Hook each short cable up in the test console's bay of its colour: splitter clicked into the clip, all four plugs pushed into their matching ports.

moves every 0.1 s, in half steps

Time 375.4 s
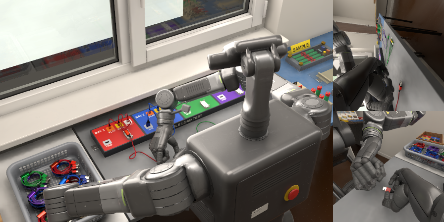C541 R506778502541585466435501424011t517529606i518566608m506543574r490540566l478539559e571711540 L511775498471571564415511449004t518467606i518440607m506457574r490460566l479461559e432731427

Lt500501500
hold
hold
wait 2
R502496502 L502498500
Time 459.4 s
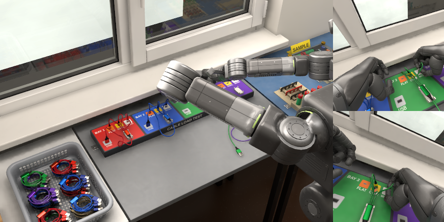C541 R536776599469595496458490590000t517538607i519554609m507545563r490543556l478542551e640723570 L511766581530589533549516415006t517468607i518438608m506456574r490460566l478461560e508676485

hold
hold
hold
R504502500
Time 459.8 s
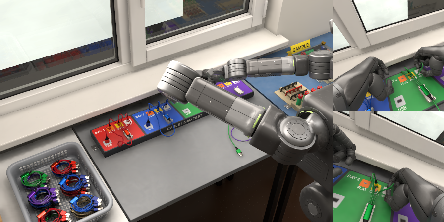C541 R536777599469595496458490590000t517538607i519554609m507545563r490543556l478541551e640722570 L511766581530589533550516415006t517468607i518438608m506456574r490460566l478461560e508676485

R506502499502500498500
R504504498
R504506498
R506508497500500498500
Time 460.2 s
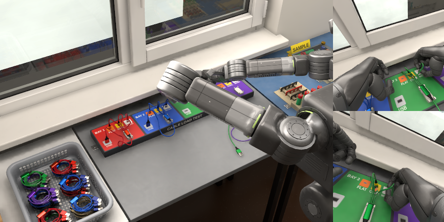C541 R536777599469595497458489590000t517538607i519554609m507545563r490543556l478542551e640722570 L511766581530589533550516415006t517468607i518438608m506456574r490460566l478461560e508676485

R506510499502500498500
hold
R504510498500500498500
R506512497500500496500
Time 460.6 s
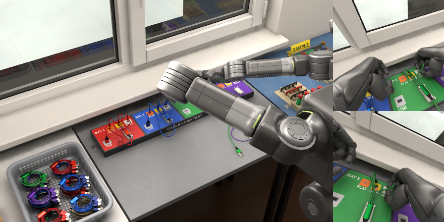C541 R536777599470595498458489590000t517538607i519554609m507545563r490543556l478541551e639722570 L511766581530589534550516415006t517468607i518438608m506456574r490460566l478461560e508676485

R506512497
hold
hold
hold
R506512499
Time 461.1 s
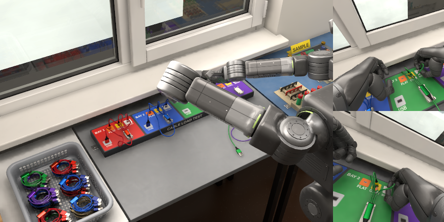C541 R536777599471596498458489590000t517538607i519554609m507545563r490543556l478542551e639722569 L511766581530589533550516415006t517468607i518438608m506456574r490460566l478461560e508676485

R506514499500500500500
R506514497
R506514497500500498500
R506516497
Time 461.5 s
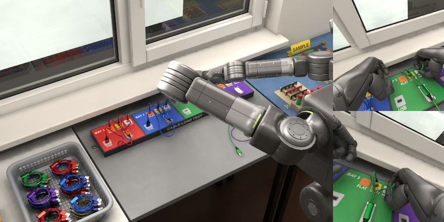C541 R536778599471596498458489590000t517538607i519554609m507545563r490543556l478541551e639722569 L511766581530589534549516415006t517468607i518438608m506456574r490460566l478461560e508676485

hold
hold
R504510500t502516490i503484490
R504506500t500500501i500499500
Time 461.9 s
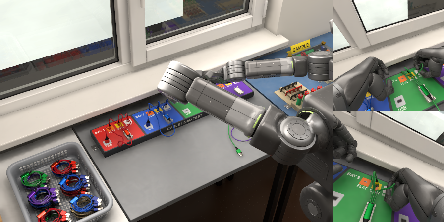C541 R536778599471596498458489590000t518538607i519554609m507545563r490543556l478542551e639722569 L511766581530589533549516415006t517468607i518438608m506456574r490460566l478461560e508676485

R502502500t500499500i500501500
R504496502t500498500i500502500 L504496502
R517486508t500498500i500503500 L515494511505508506500
R534476517t500497500i499503500 L528492525513518509500
